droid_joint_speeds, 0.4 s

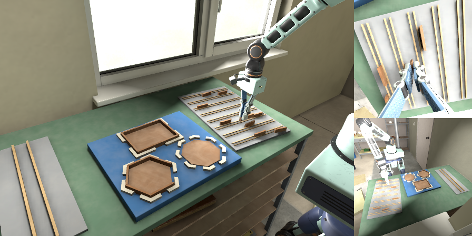R joints 50 49 37 110 -48 38 -63, 464 -170 64, 1 -1 -100, 98 -18 1, 5. Torso joints 414. Base. Camera -1 645 620, 61 -57 -55, -66 -75 4

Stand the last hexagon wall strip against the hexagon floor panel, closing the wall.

[-0.34, -0.27, -0.04, 0.21, 0.24, -0.04, 1.01, 1.00, 0.001, 0.000, 0.000, 0.000]
